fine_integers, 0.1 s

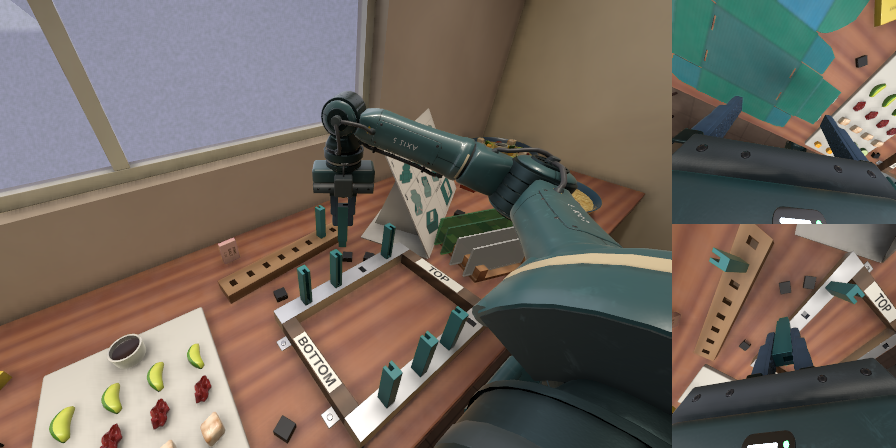R 470 -346 156, 0 0 -100, -61 -79 0, 20. L 340 418 216, 0 0 -100, 30 -95 0, 110. Base. Camera 99 -52 489, 65 -48 -59, -60 -80 0
46954,-34570,15608,29680,-10174,21,1976,34045,41797,21591,-31047,-4795,-10,11000,0,0,0

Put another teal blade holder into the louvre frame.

46143,-34972,15701,28682,-12712,15,0,34038,41794,21601,-31045,-4795,-5,11000,14,0,1
